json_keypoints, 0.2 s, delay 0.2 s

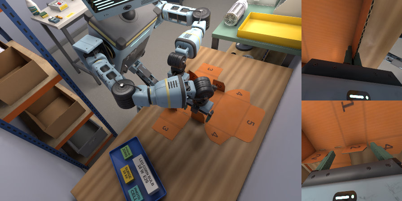R 621 -168 54, -13 1 -99, 99 -2 -13, 110. L 450 -49 23, 1 -1 -100, -100 1 -1, 3. Base. Camera 828 -565 776, -50 38 -78, 77 60 -20
{"right": {"points": [636.2, -169.1, 173.2, 556.8, -166.4, 62.3, 685.5, -168.6, 46.0]}, "left": {"points": [448.1, -47.3, 142.9, 438.2, -48.4, 22.8, 460.9, -48.7, 23.1]}, "base": [0.0, 0.0, 0.000]}

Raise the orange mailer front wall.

{"right": {"points": [635.6, -169.5, 170.0, 556.6, -166.8, 58.9, 685.4, -169.1, 43.0]}, "left": {"points": [449.3, -47.2, 140.8, 439.0, -48.1, 20.9, 459.0, -48.3, 20.8]}}
